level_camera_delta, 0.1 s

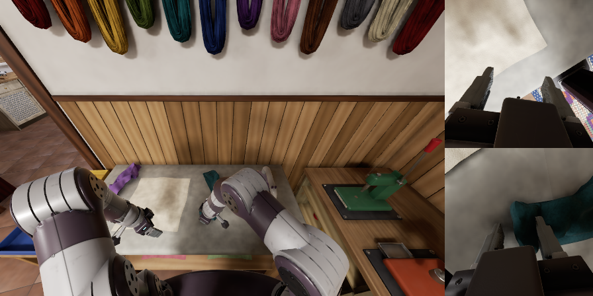R -80 742 368, -22 93 29, 46 -17 87, 54. L -302 679 287, 17 97 19, 71 1 -70, 80. Base. Camera 1628, 0 63 77, 100 0 0

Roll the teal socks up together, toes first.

R500501500 L500500500 B500500500
